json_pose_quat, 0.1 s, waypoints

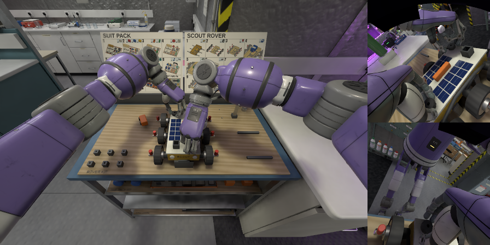R 428 -36 958, 0 0 -100, -91 42 0, 31, tips 15 24 124, 24 69 125, 6 69 125, -10 40 66. L 594 40 957, 0 0 -100, 35 94 0, 17, tips 15 -30 124, 24 -61 125, 6 -64 125, -10 -43 56. Base. Head 0 45. Camera 165 0 1323, 71 0 -70, 0 -100 0
{"right": {"position": [0.428, -0.036, 0.958], "rotation": [0.002, -0.538, 0.843, 0.000], "gripper": 0.031, "thumb": [0.015, 0.024, 0.124], "index": [0.024, 0.069, 0.125], "middle": [0.006, 0.069, 0.125], "ring": [-0.010, 0.040, 0.066]}, "left": {"position": [0.594, 0.040, 0.957], "rotation": [0.002, -0.176, -0.984, -0.001], "gripper": 0.017, "thumb": [0.015, -0.030, 0.124], "index": [0.024, -0.061, 0.125], "middle": [0.006, -0.064, 0.125], "ring": [-0.010, -0.043, 0.056]}, "base": [0.000, 0.000, 0.000], "head": [0.001, 0.780]}

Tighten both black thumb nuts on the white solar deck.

{"right": {"rotation": [0.002, -0.519, 0.855, 0.000], "gripper": 0.011, "thumb": [0.015, 0.034, 0.124], "index": [0.024, 0.059, 0.125], "middle": [0.006, 0.061, 0.125]}, "left": {"position": [0.596, 0.038, 0.957], "rotation": [0.003, -0.156, -0.988, -0.001], "gripper": 0.018, "thumb": [0.015, -0.029, 0.124], "index": [0.023, -0.062, 0.125], "middle": [0.006, -0.065, 0.125], "ring": [-0.010, -0.042, 0.056]}, "head": [0.008, 0.780]}
